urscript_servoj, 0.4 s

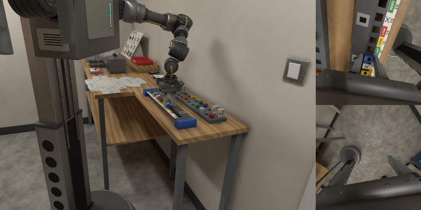R joints 4 131 -8 114 -68 36 116, 329 -560 447, 0 0 -100, 0 -100 0, 110. L joints 79 37 -119 119 -62 -25 -66, 371 254 54, 0 0 -100, -82 -58 0, 32. Torso joints 917. Base. Camera 558 -823 479, -21 91 -37, 97 24 3
servoj([0.0771, 2.2911, -0.1472, 1.9915, -1.1919, 0.6267, 2.0313]) # right
rq_move(0) # right
servoj([1.3719, 0.6413, -2.0749, 2.0820, -1.0827, -0.4339, -1.1519]) # left
rq_move(180) # left
set_torso([0.917])
set_base([0.000, 0.000, 0.0000])

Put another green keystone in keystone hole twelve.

servoj([0.0772, 2.2923, -0.1446, 1.9944, -1.1920, 0.6272, 2.0350]) # right
servoj([1.4324, 0.7159, -2.0640, 2.0856, -1.0692, -0.3845, -1.0300]) # left
